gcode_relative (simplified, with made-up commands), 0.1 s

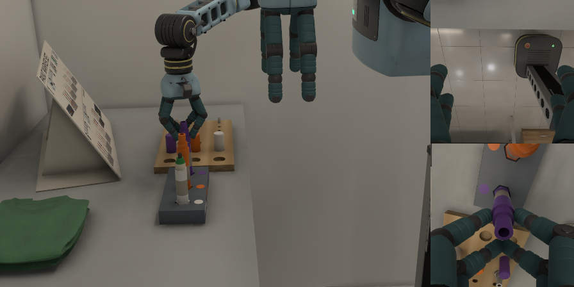R 469 -138 127, 0 0 -100, 96 27 0, 18, tips 19 -16 131, 19 18 131, -19 5 126, -19 -5 126. L 293 361 377, 0 0 -100, 0 -100 0, 112, tips 19 66 131, 19 -66 131, -19 -66 131, -19 66 131. Base. Camera 362 1048 560, 3 -93 -37, -100 -2 -4

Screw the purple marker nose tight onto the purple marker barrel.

T1 G91 G1 X-3.6 Y-0.3 Z0.3 A-0.1 B0.0 C-9.3 S3.8
T1 M100 (thumb) 0.0 1.0 -0.4
T1 M100 (index) 0.0 -1.7 -1.0
T1 M100 (middle) 0.0 -1.4 0.1
T1 M100 (ring) 0.0 1.7 0.7
